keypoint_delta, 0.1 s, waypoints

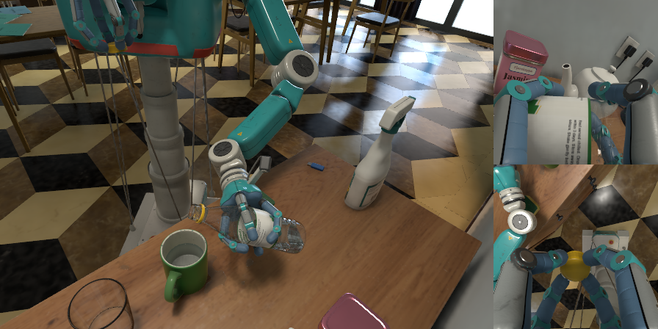R -211 183 526, 17 98 -11, -63 19 75, 24, tips 0 -20 122, 19 0 122, 0 18 122, -19 0 122. L 39 415 296, 26 2 -97, -26 -96 -9, 33, tips 0 26 120, 24 0 119, 0 -21 119, -20 0 118. Camera 544, 4 64 77, 100 -6 0

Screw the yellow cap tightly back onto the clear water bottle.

R500500500490503512509497489t500524485i460507462m501462471r539508467 L500500500504514501497486499t500486496i484500495m500520491r516500494
